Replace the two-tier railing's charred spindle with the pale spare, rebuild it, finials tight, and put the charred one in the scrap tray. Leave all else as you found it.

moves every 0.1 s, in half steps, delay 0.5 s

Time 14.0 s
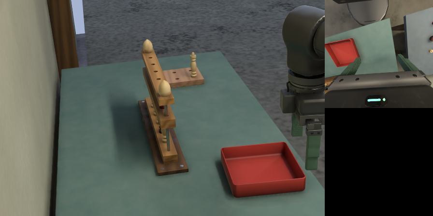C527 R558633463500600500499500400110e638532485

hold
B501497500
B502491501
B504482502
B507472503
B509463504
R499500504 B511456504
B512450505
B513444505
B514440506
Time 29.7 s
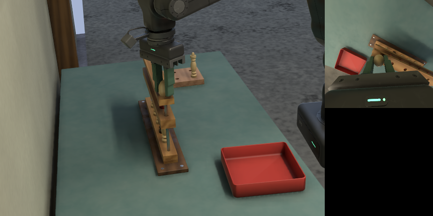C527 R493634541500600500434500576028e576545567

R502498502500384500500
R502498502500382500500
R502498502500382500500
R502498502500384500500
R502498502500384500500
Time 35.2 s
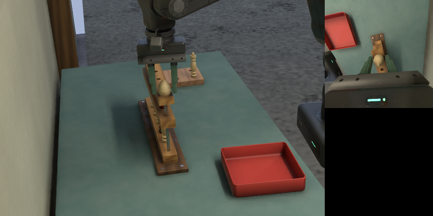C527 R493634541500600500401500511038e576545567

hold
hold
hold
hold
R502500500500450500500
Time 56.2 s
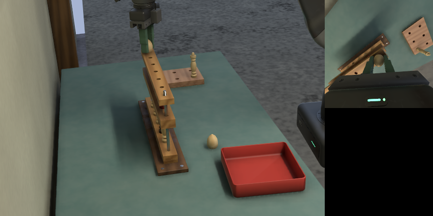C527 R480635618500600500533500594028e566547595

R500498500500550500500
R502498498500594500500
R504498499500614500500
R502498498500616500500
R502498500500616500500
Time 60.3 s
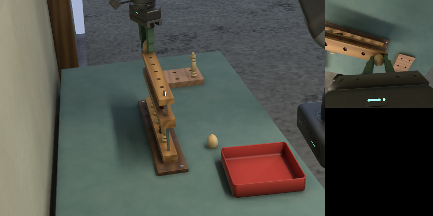C527 R480634618500600500441500580028e566547595

R502498498500384500500
R502498498500384500500
R502498498500382500500
R502498498500382500500
R502498498500384500500
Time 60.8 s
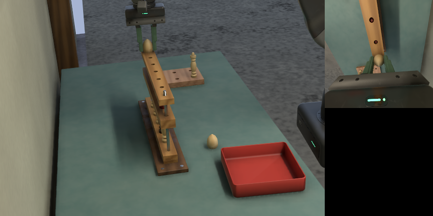C527 R480634618500600500402500481028e566547595

R502498498500384500500
R502498498500382500500
R502498498500382500500
R502498498500382500500
R502498498500382500500
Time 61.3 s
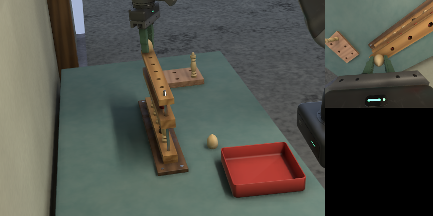C527 R480634618500600500474500403028e566547595

R502498498500384500500
R502498498500384500500
R502498498500382500500
R502498498500382500500
R502498498500382500500
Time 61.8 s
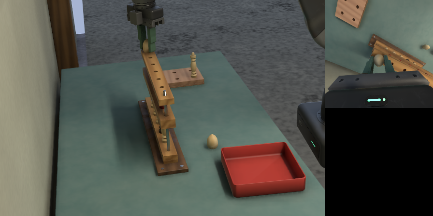C527 R480634618500600500576500435028e566547595

R502498498500384500500
R502498498500384500500
R502498498500390500510
R502498498500432500500
R502498498500476500500
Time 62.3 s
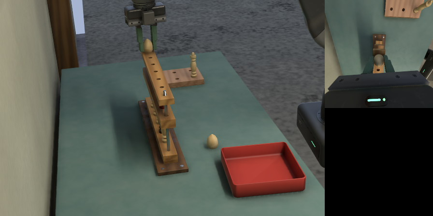C527 R480634618500600500592500540028e566547595

hold
R500498498500510500500
R502498498500552500500
R502498500500594500500
R502498500500612500500
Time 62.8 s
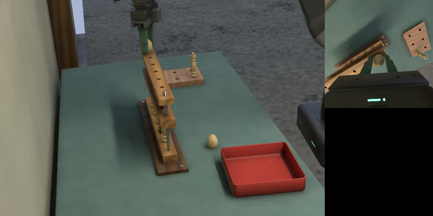C527 R480634618500600500530500595038e566547595

R502500500500616500500
R502500498500618500500
R502498498502618500500
R502498500502618500500
R502498500500616500500
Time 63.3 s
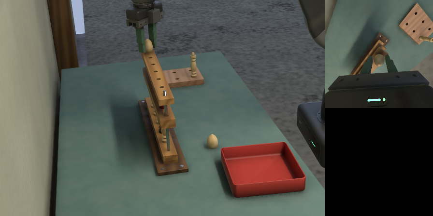C527 R480634618500600500570500571038e566547595

R502498500500616500500
R502498498500618500500
R502498498500618500500
R502498498500616500500
R502500500500616500500
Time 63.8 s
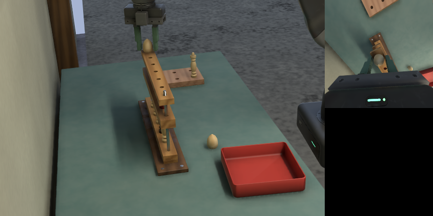C527 R480634618500600500594500467038e566547595

R502500500500618500500
R502498498500618500500
R502498498500616500500
R502498498500616500500
R502498500500618500500
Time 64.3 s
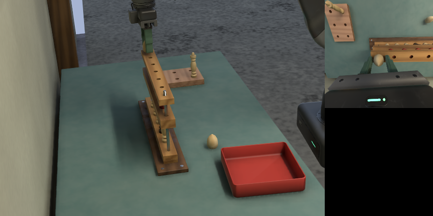C527 R480634618500600500512500401038e566547595

R502498500500618500500
R502500500500616500500
R502500498502616500500
R502498498502618500500
R502498498500618502500
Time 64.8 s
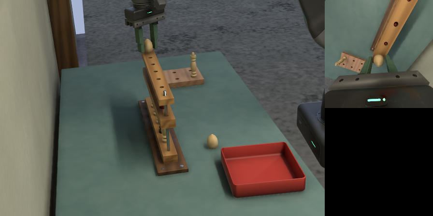C527 R480634618500600500416500446038e566547595

R502498500500616502500
R502498500500616500500
R500498498500610500478
R500498498500568500500
R502498500500522500500
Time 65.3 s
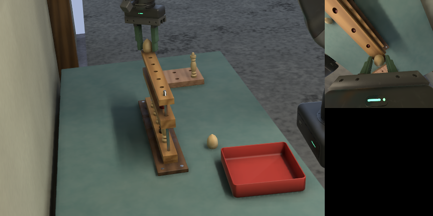C527 R480634618500600500415500553038e566547595

hold
hold
R502498498500500500500
hold
hold
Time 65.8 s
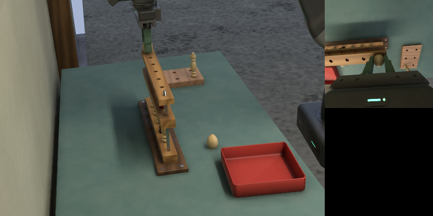C527 R480634618500600500484500599029e566547595

R502498498500450500500
R502498498500400500500
R502498498500384500500
R502498498500384500500
R502498498500384500500
R502498498500382500500
R502498498500382500500
R502498500500384500500
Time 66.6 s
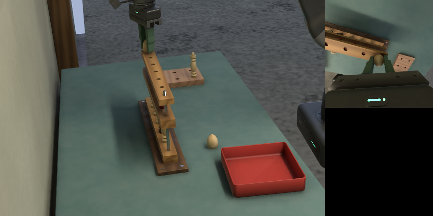C527 R480634618500600500440500580028e566547595

R502498500500384500500
R502498500500382500500
R500498498500382500500
R500498498500382500500
R500498498500382500500
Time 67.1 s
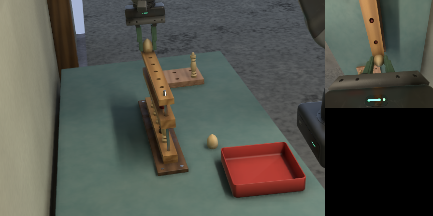C527 R480634618500600500402500481028e566547595

R500498498500384500500
R500498498500384500500
R500498498500382500500
R500498498500382500500
R500498498500382500500
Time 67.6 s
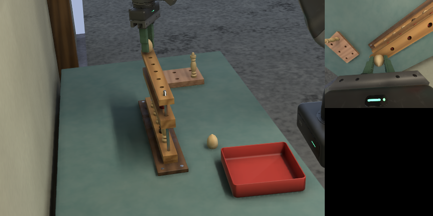C527 R480634618500600500474500403028e566547595

R500498498500382500500
R501498496500384500500
R501498496500384500500
R501498496500382500500
R501498496500382500500
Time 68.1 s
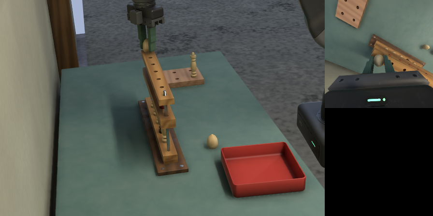C527 R480634618500600500576500435028e566547595

R503498497500382500500
R503498497500382500500
R503498497500392500510
R503498497500434500500
R503498497500476500500
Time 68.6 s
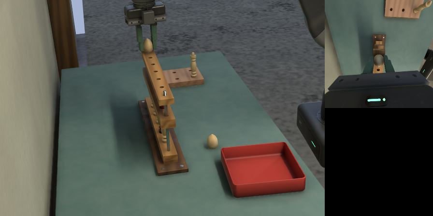C527 R480634618500600500592500540028e566547595

hold
R502498500500508500500
R502498500500550500500
R502500500500596500500
R502500498500614500500
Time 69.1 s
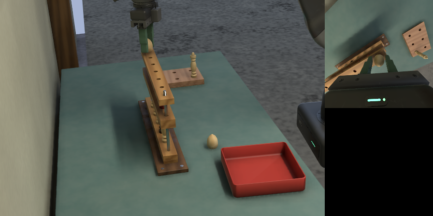C527 R480634618500600500530500595038e566547595

R502498498500608500478
R502498498500568500500
R502498500500524500500
hold
hold
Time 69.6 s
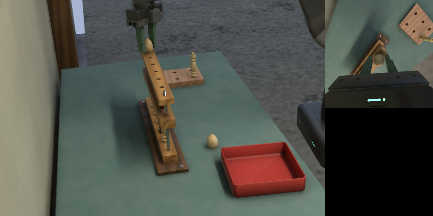C527 R480634618500600500571500571038e566547595

hold
R502498498500492500500
R502496498500450500500
R502494498500406500500
R502494500500386500500
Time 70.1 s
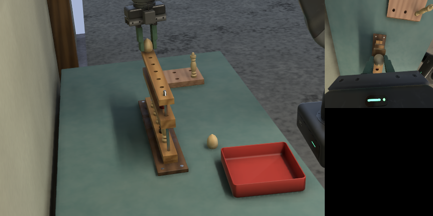C527 R480634618500600500593500536028e566547595

R502494500500390500500
R502496498500432500500
hold
hold
hold
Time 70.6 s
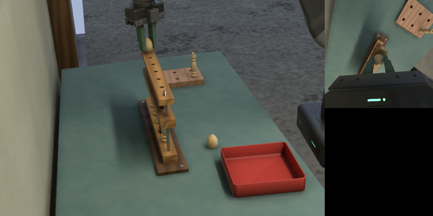C527 R480633618500600500566500575028e566547595

R502484500500506502500
R506470499500514502500
R529466500500524500500
R553474500500532500500
R580486500500538500500
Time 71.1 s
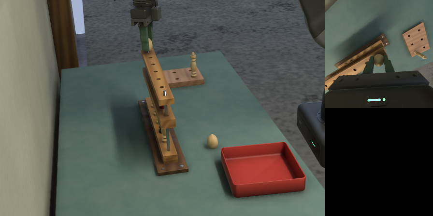C527 R480633618500600500530500595028e566547595

R597502499500544500500
R597526499500546498500
R586546499500546498500
R564568498500546500500
R542586497500548500500
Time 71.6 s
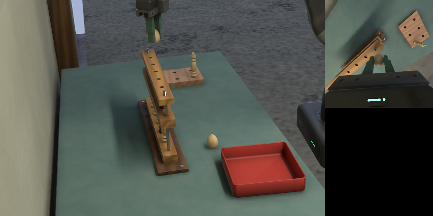C527 R488626618500600500549500587028e573543595

R521598497500548500500
R509600496500546500500
R503600495500546500500
R501600496500544500500
R503596497500528500500
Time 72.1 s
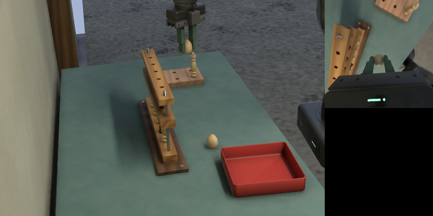C527 R510639618500600500582500557028e589537594

R502588498500510500500
R502568498
R502546498
R502528500
R502518500500500502521
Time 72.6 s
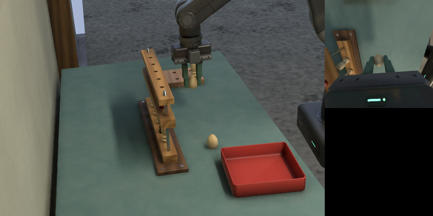C527 R512667617501600500598499518028e575542595

R502510500
hold
hold
hold
hold
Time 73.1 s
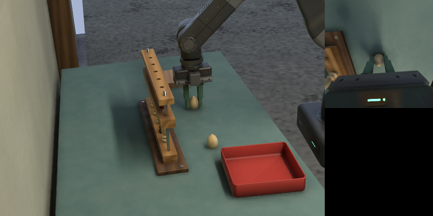C527 R512682617500600500599500516028e563549596

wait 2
R500482498
R500462498
R503434497
R504412493
R504400482
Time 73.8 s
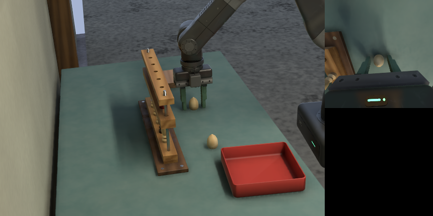C527 R512683617500600500599500516049e562549596

R507400471
R508400465
R507400463
R504404458
R496408456500500498511
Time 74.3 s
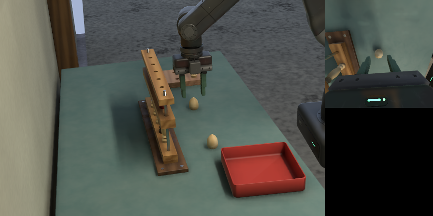C527 R512670616500600500599500516049e572544595

R477420448
R457436439
R437462434
R425484434
R420500437
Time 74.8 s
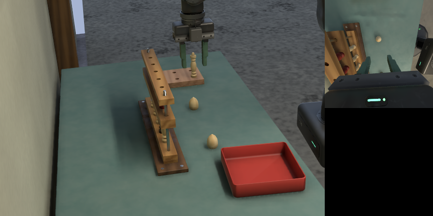C527 R514642606500600500599501516049e592536591

R425504442
R444504457
R465502474
R486500489
R498498498
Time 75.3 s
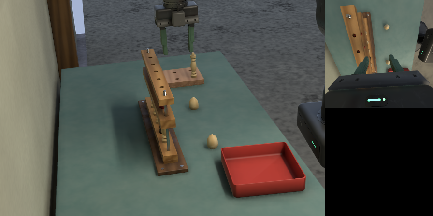C527 R500628590501600500599499516060e587538586

hold
hold
hold
hold
R502498502
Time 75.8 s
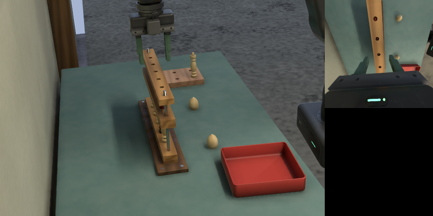C527 R486629579501600500599499516060e575543581

hold
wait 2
R502512500
R502528500500500502494
R502548502
R503562503
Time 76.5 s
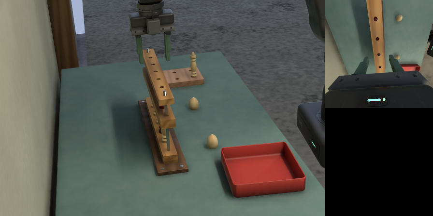C527 R486628579500600500599500516060e575543581

R502566500
R502560500
R502554500
R502546500
R502536500
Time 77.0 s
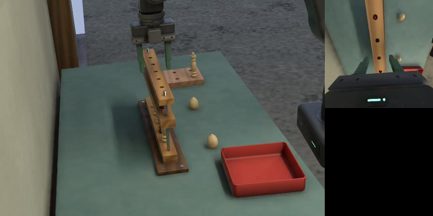C527 R486637580500600500599500516059e573543581

R504524501
R502510500
R502502500
hold
R502498500500500500460
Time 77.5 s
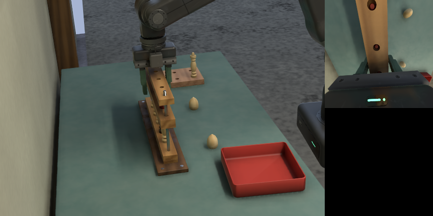C527 R486652580500600500599500516054e567547580

R502498500500500500460
R502498500500500500460
hold
R502500500500500500460
R502500500500500500490
R502500500500500500490
R502500500500500500490
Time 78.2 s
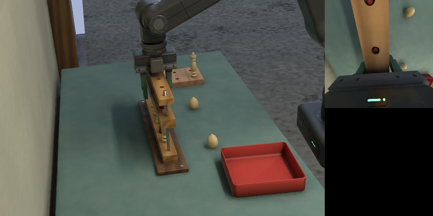C527 R486655580500600500599500516054e566548579

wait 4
R502488500
R502476500
R502454500
R502436500
R502422500
R500418500
R500416500
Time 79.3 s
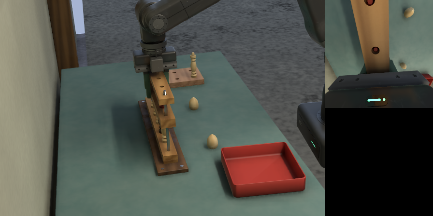C527 R487654580500600500599500516037e566548579

R494420499
R466436494
R435458489
R411486486
R403506486
